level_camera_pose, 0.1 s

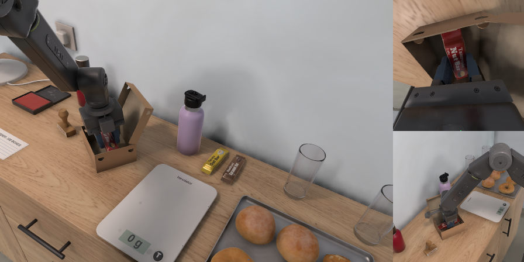R -190 520 609, 8 100 5, 85 -10 51, 32. Camera 1340, 6 61 79, 99 -10 0
R452630402508600505585490551032

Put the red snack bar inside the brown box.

R452635402510599506585488551030
